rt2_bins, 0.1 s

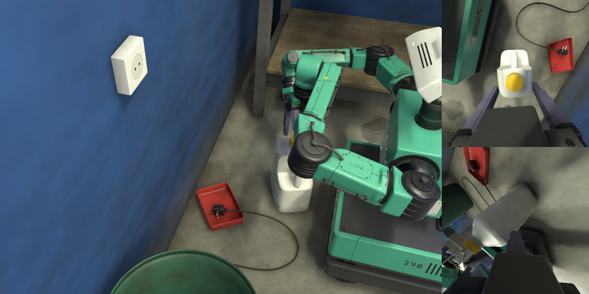R 392 -258 196, -28 70 -66, -48 -69 -54, 0. L 371 -113 312, 0 -1 -100, 90 43 0, 70. Camera 297 975 1250, 21 -69 -69, -96 -29 0

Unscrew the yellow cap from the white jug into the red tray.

0 127 128 128 129 128 128 255 127 127 128 128 128 124 32
